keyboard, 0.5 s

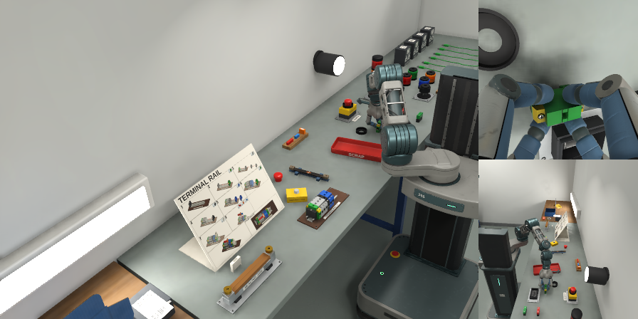R 596 1177 1957, 23 93 29, 96 -26 8, 22, tips 0 -20 155, 20 0 155, 0 20 155, -20 0 155. Base. Camera 2015, -5 56 83, 100 9 0

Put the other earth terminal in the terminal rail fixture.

> a9 r49 s1 q1 x15
